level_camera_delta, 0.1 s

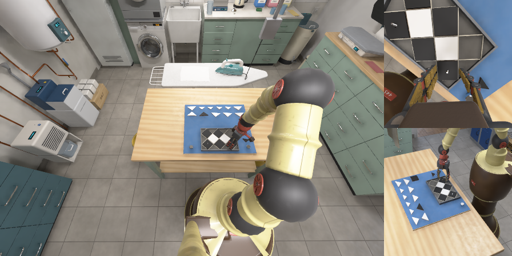R 290 876 401, -4 100 -3, 70 5 71, 63. Base. Camera 1809, 0 86 51, 100 0 0

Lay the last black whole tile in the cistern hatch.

R500495500500500500509 B500500500
